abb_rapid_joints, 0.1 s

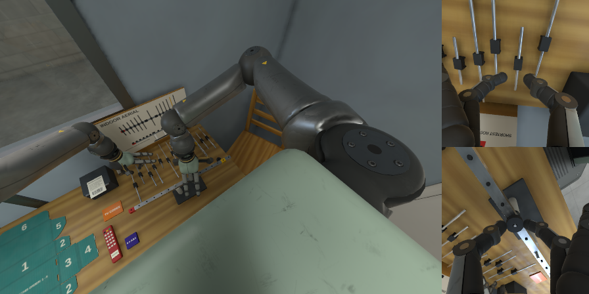R joints 86 28 -108 116 -71 -9 27, 391 -92 133, -6 4 -100, -86 51 7, 22, tips 0 -21 145, 23 94 137, 0 19 147, -23 93 138. L joints 81 16 -111 62 -63 5 49, 613 125 72, 0 -6 -100, -1 100 -6, 23, tips 0 21 145, 23 -100 132, 0 -19 146, -23 -102 129. Torso joints 828. Base. Camera 113 -41 760, 43 -32 -84, -59 -81 0
T_ROB_R: MoveAbsJ [85.8,27.9,-108.4,116.2,-71.2,-9.0,27.2], vmax, fine, tool0;
T_ROB_R: g_MoveTo 22.4;
T_ROB_R: Set_thumb [0.0,-21.3,144.8];
T_ROB_R: Set_index [23.0,93.9,136.6];
T_ROB_R: Set_middle [0.0,18.7,146.7];
T_ROB_R: Set_ring [-23.0,92.6,137.5];
T_ROB_L: MoveAbsJ [81.3,16.1,-110.9,62.2,-62.9,5.1,49.3], vmax, fine, tool0;
T_ROB_L: g_MoveTo 22.7;
T_ROB_L: Set_thumb [0.0,20.9,144.8];
T_ROB_L: Set_index [23.0,-99.7,131.7];
T_ROB_L: Set_middle [0.0,-19.4,146.3];
T_ROB_L: Set_ring [-23.0,-102.2,129.2];
Set_torso [827.6];
Set_base [0.0,0.0,0.0];

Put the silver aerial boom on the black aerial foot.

T_ROB_R: MoveAbsJ [83.8,29.7,-106.4,117.4,-71.7,-11.5,52.7], vmax, fine, tool0;
T_ROB_R: g_MoveTo 7.6;
T_ROB_R: Set_thumb [0.0,-17.0,143.3];
T_ROB_R: Set_index [23.0,94.2,136.7];
T_ROB_R: Set_middle [0.0,12.9,144.4];
T_ROB_R: Set_ring [-23.0,93.0,137.4];
T_ROB_L: MoveAbsJ [81.2,16.1,-110.9,62.1,-62.8,5.1,49.3], vmax, fine, tool0;
T_ROB_L: g_MoveTo 22.8;
T_ROB_L: Set_thumb [0.0,20.5,145.0];
T_ROB_L: Set_index [23.0,-103.6,127.8];
T_ROB_L: Set_middle [0.0,-19.5,146.3];
T_ROB_L: Set_ring [-23.0,-102.3,129.2];
